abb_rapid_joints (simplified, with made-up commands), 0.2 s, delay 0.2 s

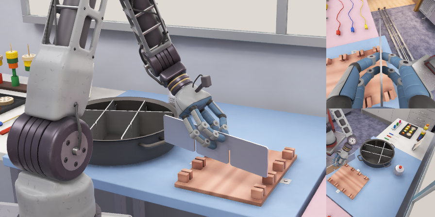R joints 18 21 129 124 -58 54, 569 -286 139, -35 -63 -70, -87 49 -1, 0, tips 19 -6 146, 18 7 147, -18 6 146, -18 -6 146. Torso joints 447. Base. Camera -631 -463 656, 91 24 -34, 24 -97 -3
MoveAbsJ [18.1,20.7,128.8,123.9,-57.9,54.4], v10, fine, tool0;
g_MoveTo 0.0;
Set_thumb [18.8,-5.6,146.4];
Set_index [18.4,7.1,147.0];
Set_middle [-18.4,6.5,146.0];
Set_ring [-18.4,-6.4,145.7];
Set_torso [446.7];
Set_base [0.0,0.0,0.0];

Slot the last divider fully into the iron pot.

MoveAbsJ [5.6,17.3,126.6,129.3,-63.2,51.1], v300, fine, tool0;
Set_thumb [18.8,20.0,129.9];
Set_index [18.4,-29.6,121.3];
Set_middle [-18.4,-26.7,122.9];
Set_ring [-18.4,25.6,123.7];
Set_base [-0.1,-0.2,0.0];
